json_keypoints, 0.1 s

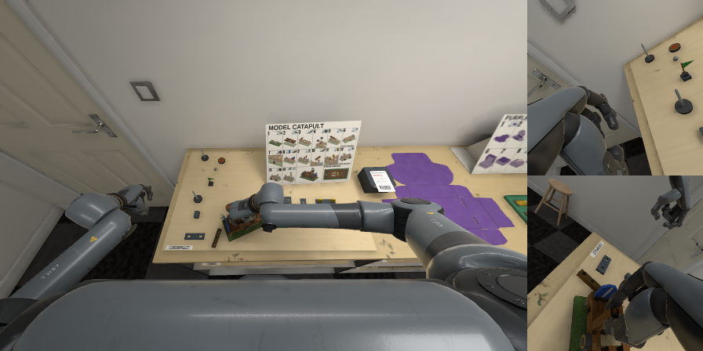R 356 91 104, -2 6 -100, 6 100 6, 0, tips 17 36 123, 24 57 125, 6 45 64, -14 42 57. L 393 421 184, 0 0 -100, -96 -26 0, 10, tips 17 -28 108, 26 -65 109, 6 -44 75, -13 -40 66. Base. Head 0 56. Camera 121 0 774, 56 0 -83, 0 -100 0
{"right": {"points": [358.6, 84.2, 223.3, 355.8, 81.5, 102.9, 357.0, 101.4, 104.1], "thumb": [16.6, 35.7, 123.1], "index": [24.4, 57.4, 124.9], "middle": [5.6, 44.8, 63.9], "ring": [-13.5, 42.4, 56.8]}, "left": {"points": [393.5, 420.5, 303.6, 378.6, 416.7, 183.7, 407.9, 424.7, 183.6], "thumb": [17.2, -27.5, 107.9], "index": [25.6, -65.2, 108.8], "middle": [5.6, -43.6, 75.1], "ring": [-13.1, -40.4, 66.2]}, "base": [0.0, 0.0, 0.000], "head": [-0.001, 0.976]}

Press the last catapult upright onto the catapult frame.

{"right": {"points": [358.6, 84.3, 219.6, 355.8, 81.4, 99.2, 357.0, 101.4, 100.4], "thumb": [23.3, 57.8, 114.1], "index": [22.4, 35.3, 114.6], "middle": [5.6, 44.8, 63.8], "ring": [-13.4, 42.5, 56.7]}, "left": {"points": [393.6, 421.0, 303.6, 378.5, 417.1, 183.6, 408.1, 425.2, 183.6], "thumb": [17.2, -26.9, 107.9], "index": [25.8, -65.3, 108.8], "middle": [5.6, -43.4, 74.4], "ring": [-13.2, -40.7, 66.6]}}
